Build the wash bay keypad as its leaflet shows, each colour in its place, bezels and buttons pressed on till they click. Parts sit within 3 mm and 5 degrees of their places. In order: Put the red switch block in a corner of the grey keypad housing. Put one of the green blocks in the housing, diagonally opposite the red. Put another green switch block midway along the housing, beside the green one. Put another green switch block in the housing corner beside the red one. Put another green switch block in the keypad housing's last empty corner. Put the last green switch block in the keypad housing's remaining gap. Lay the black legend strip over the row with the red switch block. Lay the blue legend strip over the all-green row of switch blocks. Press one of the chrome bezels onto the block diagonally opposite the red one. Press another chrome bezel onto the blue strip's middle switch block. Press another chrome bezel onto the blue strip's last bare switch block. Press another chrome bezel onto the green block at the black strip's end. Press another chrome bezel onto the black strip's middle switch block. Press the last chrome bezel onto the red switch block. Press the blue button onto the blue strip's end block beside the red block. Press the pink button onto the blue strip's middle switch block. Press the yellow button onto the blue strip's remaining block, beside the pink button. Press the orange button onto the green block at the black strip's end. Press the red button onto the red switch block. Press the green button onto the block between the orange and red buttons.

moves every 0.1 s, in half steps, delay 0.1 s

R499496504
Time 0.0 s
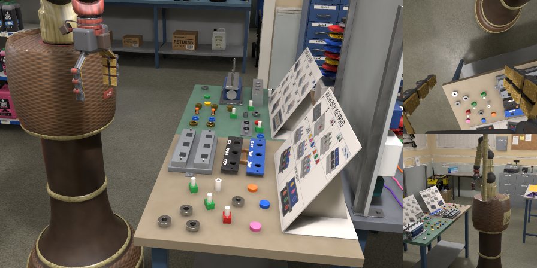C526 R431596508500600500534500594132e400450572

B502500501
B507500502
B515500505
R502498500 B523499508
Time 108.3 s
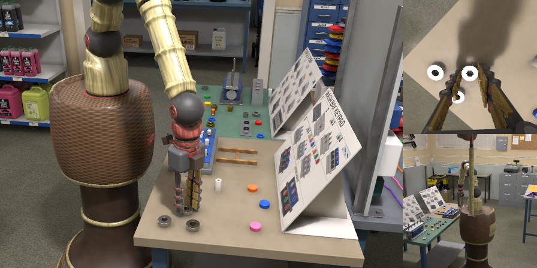C526 R494663475500600500570500572034e456519539

R499458504
R503428513
R504418534
R511428565
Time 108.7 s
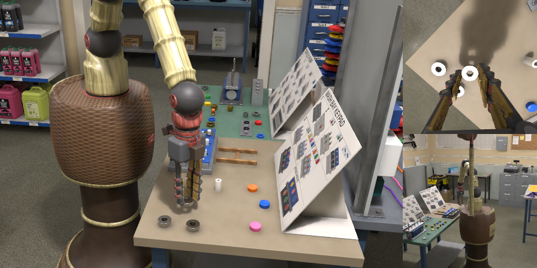C526 R494654477500600500570500572034e455514542

R515454597
R519476614
R521482614
R518486616
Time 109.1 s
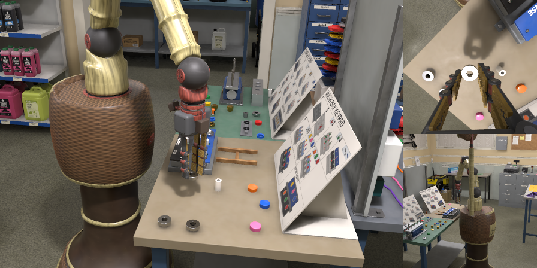C526 R498645495500600499570501572034e453503555

R518486616
R518484618
R520486618
R520484616
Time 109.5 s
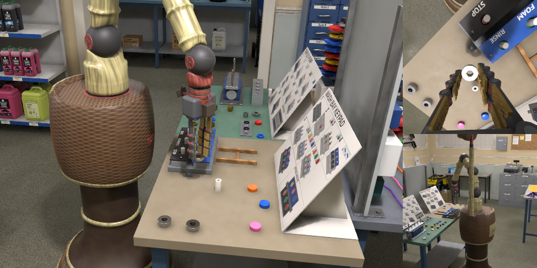C526 R502643518499600499570501572034e453497568

R520486616
R520486616
R518488616
R518490610
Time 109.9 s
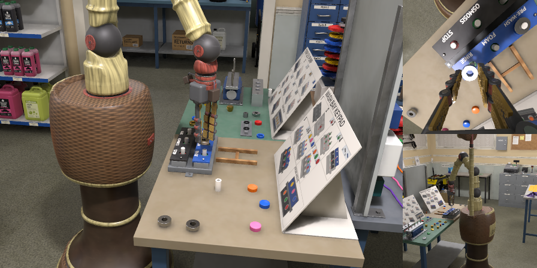C526 R506641541499600499570501572034e452492581

R516498599
R512518567
R506534534
R500528508
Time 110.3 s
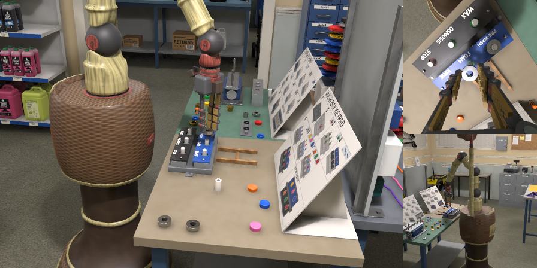C526 R509642558499600499570501572034e452490589

hold
hold
hold
hold
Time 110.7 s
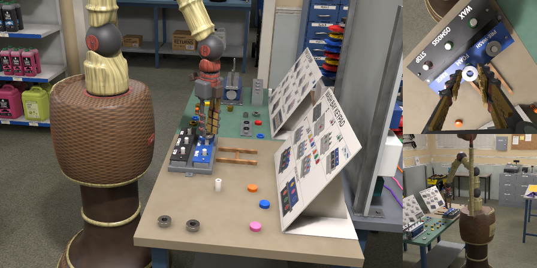C526 R509645559500600500570500572034e454492588

hold
R500498500
hold
hold
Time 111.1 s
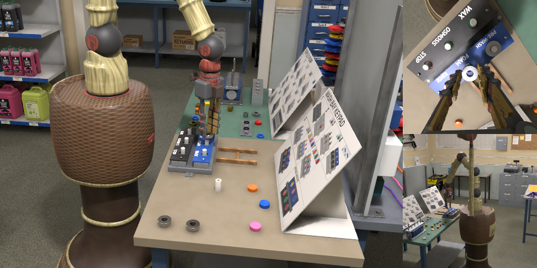C526 R509645559500600500570500572034e454492588

R498498500
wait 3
R496500499
R494504500
R494510500
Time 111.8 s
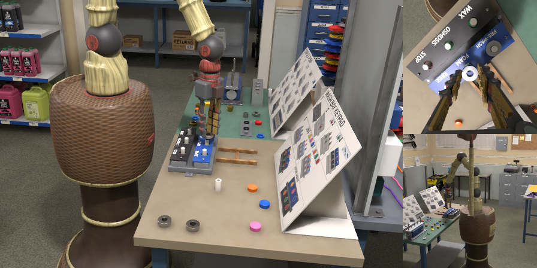C526 R509646559500600500570500572034e455492588

R496514501
R498518500
R498524500
R498524500
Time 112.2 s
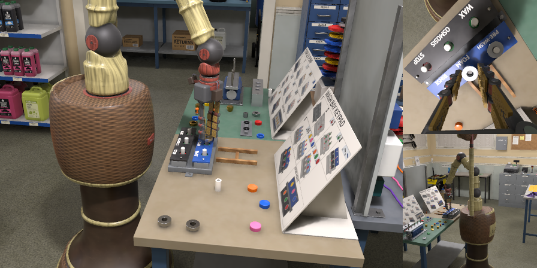C526 R509649559499600500570500572034e456493587

R498518500
R498514500
R500514502
R500518502
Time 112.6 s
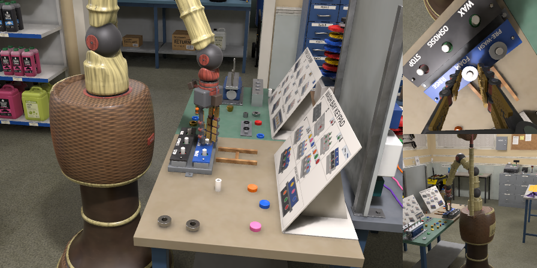C526 R509652558500600500570500572034e459495586

R498520501
R498516501
hold
hold
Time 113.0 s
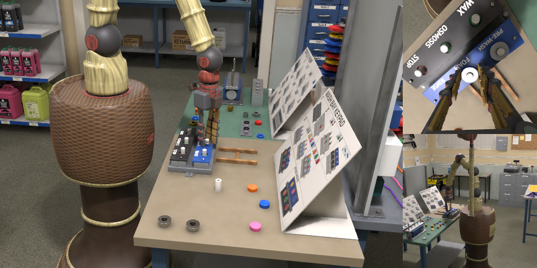C526 R509654558500600500570500572034e460497585

R498508501
hold
R498504501
R498496501
R498492501
hold
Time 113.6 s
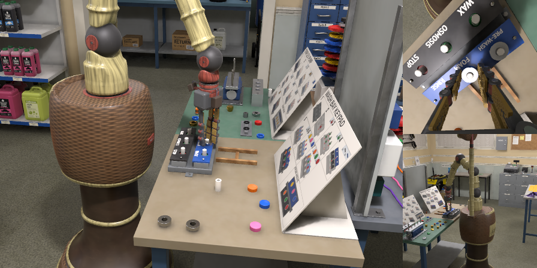C526 R509654559500600500570501572034e460496585

hold
hold
R500492500
R500490500
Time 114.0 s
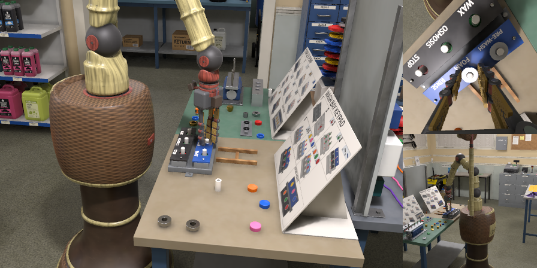C526 R509653559500600500570500572034e459496585

hold
hold
hold
hold
R498484501
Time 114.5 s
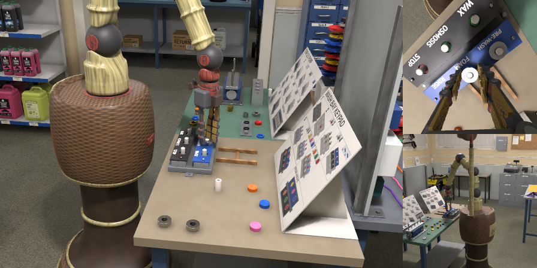C526 R509653558500600500570500572034e459496586

R498472501
R498464500
R498470500
R498482500
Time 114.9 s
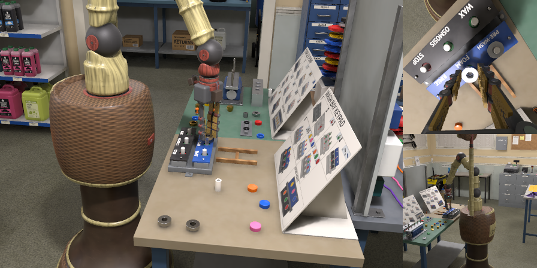C526 R509648558500600500570500572034e456493587

hold
hold
R498502501
R496504501
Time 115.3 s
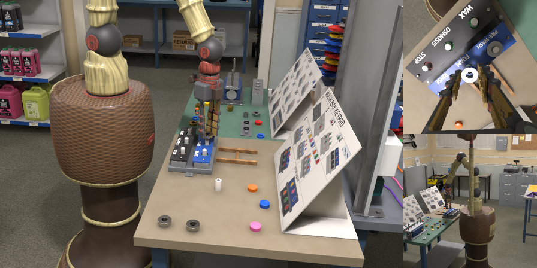C526 R509647558500600500570500572034e455493588

R496510501
R498514501
R498518501
R498520500
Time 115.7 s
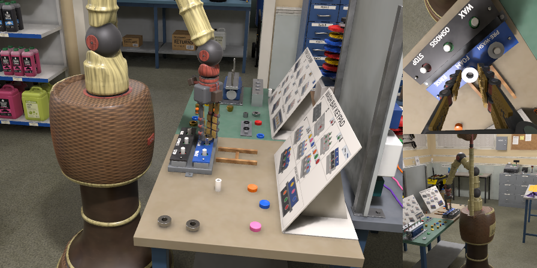C526 R509649559500600500570500572034e457494587

R498522500
R498520500
R498512501
hold
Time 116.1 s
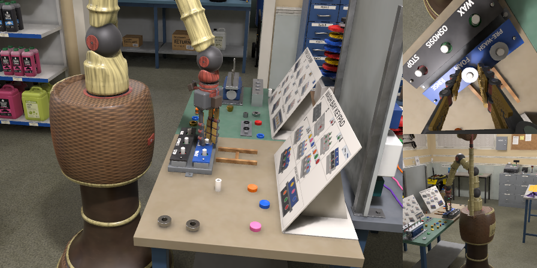C526 R509654559499600500570500572034e459496585

hold
hold
R498502501502500500510
R498502501502500500507
hold
